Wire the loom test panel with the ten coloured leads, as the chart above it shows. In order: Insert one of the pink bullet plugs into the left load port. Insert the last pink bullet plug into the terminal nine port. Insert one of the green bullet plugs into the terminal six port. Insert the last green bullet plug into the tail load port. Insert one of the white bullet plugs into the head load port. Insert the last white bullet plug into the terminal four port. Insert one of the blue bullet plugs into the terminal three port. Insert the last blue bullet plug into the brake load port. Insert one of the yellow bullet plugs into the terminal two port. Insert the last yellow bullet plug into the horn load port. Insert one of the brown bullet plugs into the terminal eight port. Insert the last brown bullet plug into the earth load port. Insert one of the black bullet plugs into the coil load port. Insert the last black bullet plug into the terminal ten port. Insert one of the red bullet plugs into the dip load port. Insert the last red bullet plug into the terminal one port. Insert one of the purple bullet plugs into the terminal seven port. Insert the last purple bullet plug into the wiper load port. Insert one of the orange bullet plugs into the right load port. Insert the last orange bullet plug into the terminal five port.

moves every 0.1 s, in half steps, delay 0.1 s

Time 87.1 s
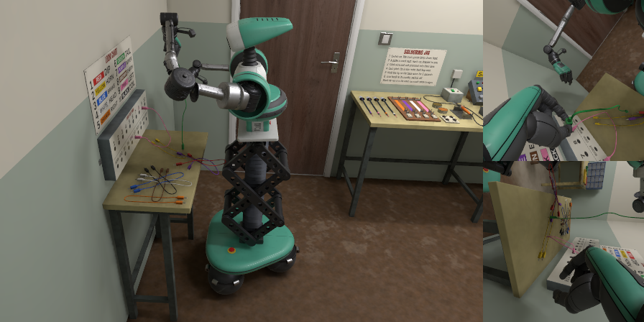C531 R419699740429567477531500405010t515529624i515565626m506544574r490540566l478539560e525665781 L428627660474596493479487403000t514463624i516442625m507455563r490457556l478458551e450619570

L553582411500516496500
L547586415501514498500
L531596424504512506500e586556409
L509606437509506516500e600548416
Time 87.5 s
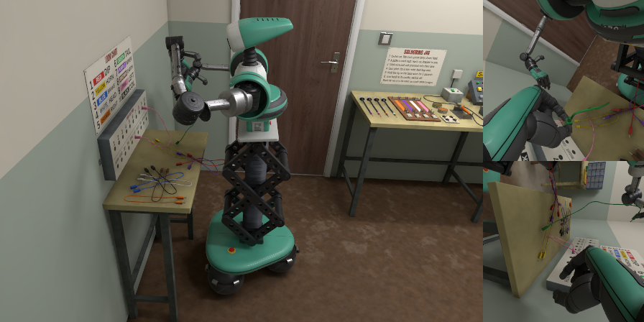C531 R419699740429567477531500405010t515529624i515565626m506544574r490540566l478539560e525665781 L439645641475597496467488406000t514463624i516442625m507455563r490457556l478458551e461634550

L479604466515496527500t504477491i505523490e593540437
L452596497519486535500t504475489i505524488e571530459
L430588520519480539500t504474488i505525487
L419582533518478543500
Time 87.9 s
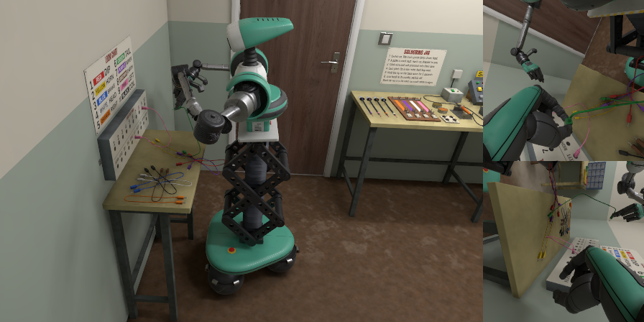C531 R419699740429567477531500405010t515529624i515565626m506544574r490540566l478539560e525665781 L435667634457590505471491405000t515463624i516442625m507455563r490457556l478458551e480642536

L413576537517476545500i505525488
L412568539515476544500
L410558534511480538500
L408546527508486531500
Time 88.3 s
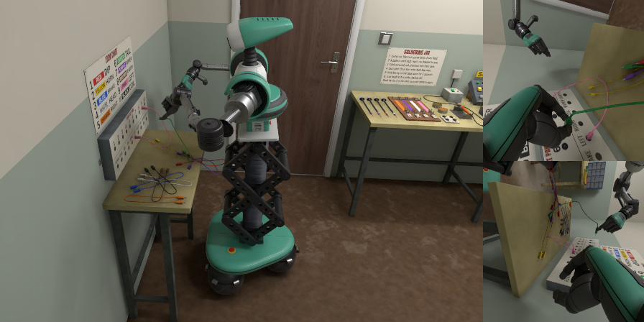C531 R419699740429567477531500405010t515529624i515565626m506544574r490540566l478539560e525664781 L416683641431572505490497401000t515463624i516442625m507455563r490457556l478458551e479651538

L416526517506492519500
L428510509
L444500502
L461500500t503478491i504523490
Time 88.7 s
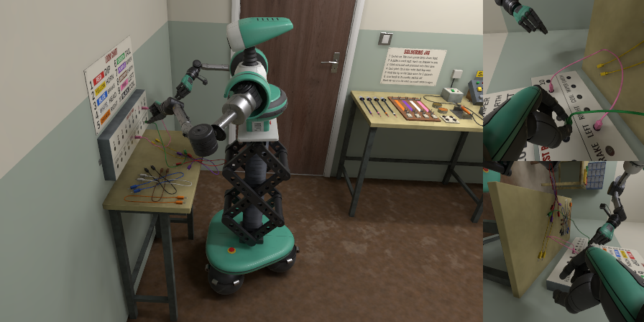C531 R419699740429567477531500405010t515529624i515565626m506544574r490540566l478539560e525664781 L398690645421561502497500400000t515463624i516442625m507455563r490457556l478458551e472659544

L480500501t503486495i503515494m500500499
Lt502490497i501512496
hold
L500498500
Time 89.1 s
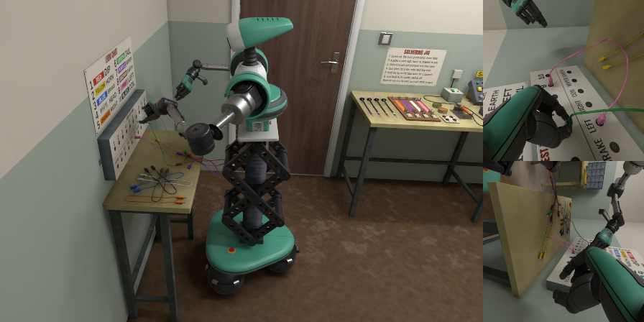C531 R419699740429567477531500405010t515529624i515565626m506544574r490540566l478539560e525664781 L393690645421561503497500400000t515463624i517442625m507455562r490457556l478458551e470659546

Lt502488496
hold
hold
hold
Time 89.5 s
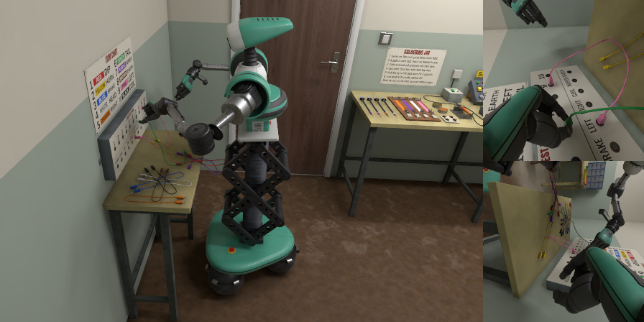C531 R419699740429567477531500405010t515529624i515565626m506544574r490540566l478539560e525664781 L393690645421561502497500400000t515464624i516442625m507455562r490457556l478458551e470659546

hold
hold
L491498501500496496500
L484496502499492491500
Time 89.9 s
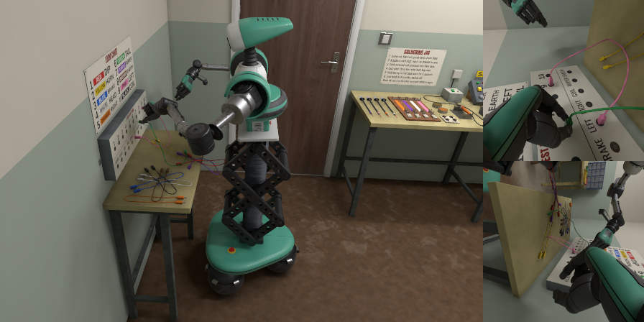C531 R419699740429567477531500405010t515529624i515565626m506544574r490540566l478539560e525664781 L393690645421561502497500400000t515464624i516442625m507455562r490457556l478458551e470659546

L480496503
L480498501
L483500500
L489498500
